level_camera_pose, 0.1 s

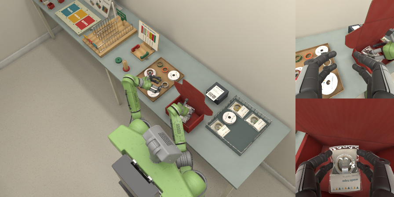R 125 1724 943, 36 81 46, 79 0 -62, 61, tips 18 -39 147, 18 38 146, -18 38 146, -18 -38 147. L -57 1583 1073, 79 57 23, 29 -1 -96, 42, tips 18 29 147, 18 -29 146, -18 -29 146, -18 29 146. Base. Camera 1789, -8 85 52, 100 9 0
R531931486536581546579500438061t500500500i500500500m500500500r500500500 L486896518579557523529499404042t500500500i500500500m500500500r500500500 B500500500

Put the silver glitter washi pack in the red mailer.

R530936485536581546579500438061m500494499r500507500 L486896518578557523529500404042
